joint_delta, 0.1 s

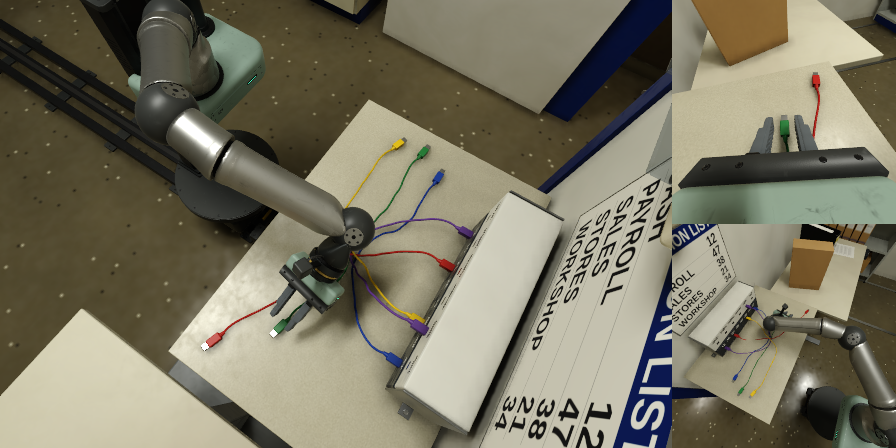R joints 46 68 59 68 74 -95 117, 631 -380 831, -14 -80 -58, -98 18 0, 29. Torso joints 382. Base. Camera 758 -433 1569, -19 34 -92, 83 55 3

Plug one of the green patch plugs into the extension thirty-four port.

R502514490499493512509496 B500500500
